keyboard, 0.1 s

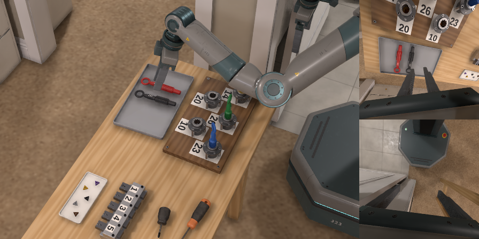R 459 1571 1637, 0 100 0, -43 0 -90, 128. L -68 1441 1294, -28 96 -8, -1 -8 -100, 30. Camera 2353, 0 78 62, 100 0 0

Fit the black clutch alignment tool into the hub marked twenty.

L> a6 f9 w7 e3 l3
